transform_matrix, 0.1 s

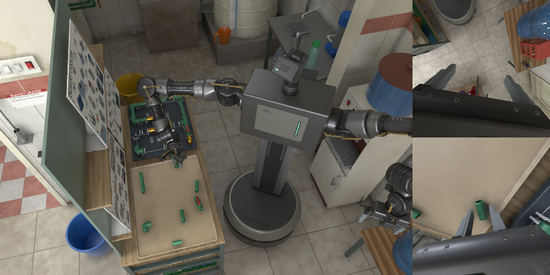R 258 -476 30, 0 0 -100, -24 -97 0, 35. L 419 446 398, 0 0 -100, 0 100 0, 110. Camera 1038 70 1549, -53 -25 -81, -38 92 -3
right matrix: 0.972 -0.237 0.002 0.258 -0.237 -0.972 -0.001 -0.476 0.002 0.000 -1.000 0.030; gripper: 0.035
left matrix: -1.000 0.000 0.000 0.419 0.000 1.000 0.000 0.446 0.000 0.000 -1.000 0.398; gripper: 0.110

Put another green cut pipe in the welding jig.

right matrix: 0.972 -0.236 0.004 0.257 -0.236 -0.972 0.000 -0.476 0.004 -0.001 -1.000 0.021
left matrix: -1.000 0.000 0.000 0.419 0.000 1.000 0.000 0.446 0.000 0.000 -1.000 0.399
